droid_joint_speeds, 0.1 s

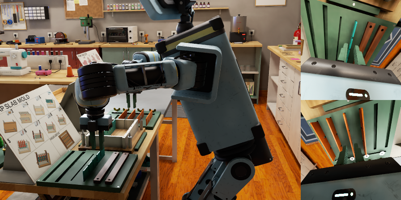R joints 101 64 -92 123 -100 83 -31, 400 -294 77, 0 0 -100, 100 0 0, 20. L joints 118 51 -114 122 -97 72 -18, 402 226 66, 0 0 -100, -100 0 0, 20. Torso joints 444. Base. Camera -27 1306 555, 19 -95 -26, -98 -19 -2

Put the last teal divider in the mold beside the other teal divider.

[0.00, 0.00, 0.00, 0.00, 0.00, 0.00, 0.00, 0.82, -0.17, -0.06, -0.05, -0.09, -0.17, -0.11, 0.03, 0.82, 0.000, 0.000, 0.000, 0.00]
